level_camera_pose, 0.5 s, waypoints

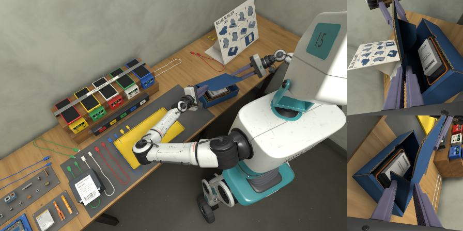R 357 924 830, -81 59 -7, -57 -74 35, 33. L 177 921 750, 61 30 73, 23 82 -52, 5. Base. Camera 1049, -1 85 52, 100 1 0
R589731457419559493443426535033 L544730437561530573523582448005 B500500500

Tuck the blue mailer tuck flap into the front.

R599724462427569495454457578045 L544731437561530573523582447000
